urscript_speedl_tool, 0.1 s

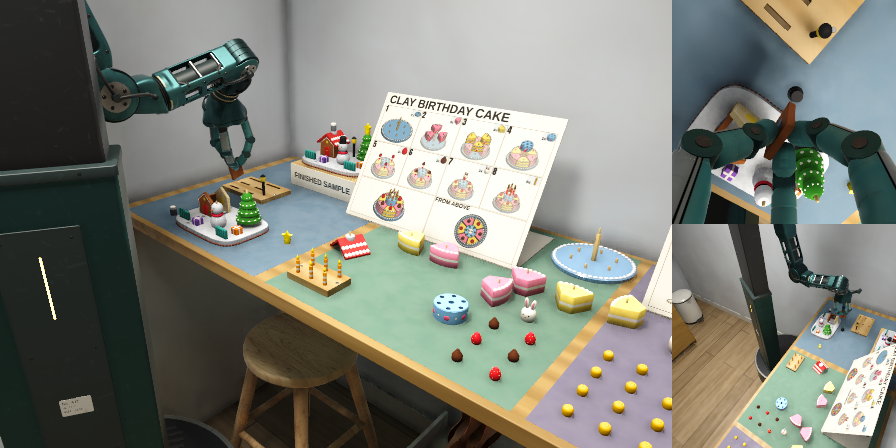R -230 371 1189, 11 99 11, 85 -4 -53, 7, tips 0 -14 152, 10 6 151, -10 6 151. Base. Camera 498, 0 41 91, 100 0 0

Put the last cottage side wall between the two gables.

speedl(in_tool([-0.159, 0.024, 0.025, 0.04, -0.41, 0.50]), a=5)
rq_move(255)
set_thumb([0.000, 0.000, 0.000])
set_index([0.000, 0.000, 0.000])
set_middle([0.000, 0.000, 0.000])
set_base([0.000, 0.000, 0.00])
